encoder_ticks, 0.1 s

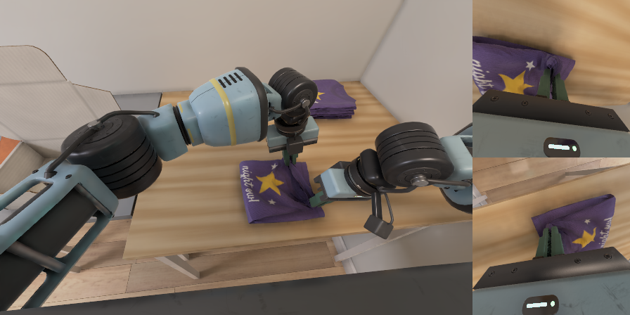R joints 108 67 -85 140 -101 73 -108, 371 -211 56, 13 25 -96, -4 97 25, 4. L joints 111 -13 -83 61 -97 83 74, 494 -179 58, -4 -21 -98, 1 -98 21, 7. Torso joints 365. Base. Head -5 52. Camera 204 -7 459, 61 -5 -79, -9 -100 0
3272,2814,1078,3642,896,2882,818,4,3309,1902,1107,2746,947,2993,2884,7,365,0,0,2048,1991,2639

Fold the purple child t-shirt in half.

3258,2822,1072,3641,882,2868,808,1,3298,1901,1105,2743,943,2978,2880,8,365,0,0,2048,1991,2639
